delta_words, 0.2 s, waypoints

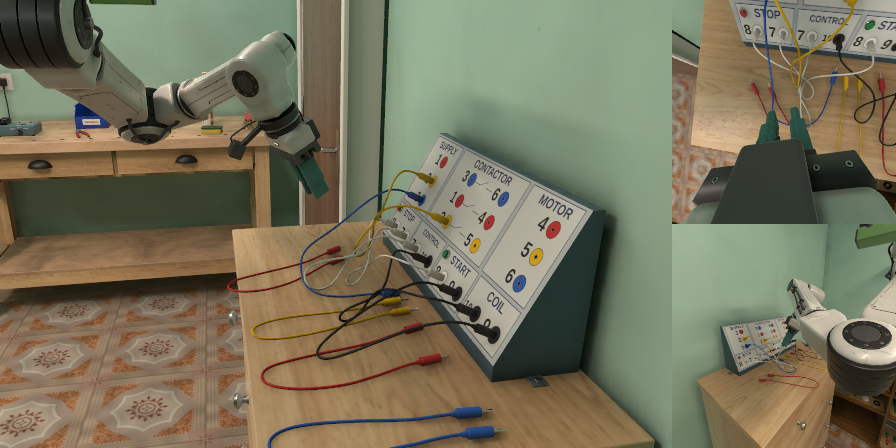R -34 278 983, 41 89 23, 50 -1 -87, 20. Base. Camera 451, 0 33 94, 100 -1 0

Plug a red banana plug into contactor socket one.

R left 34 down 9 away 7 tipaway 1 ccw 2 tipright 1 B500500500
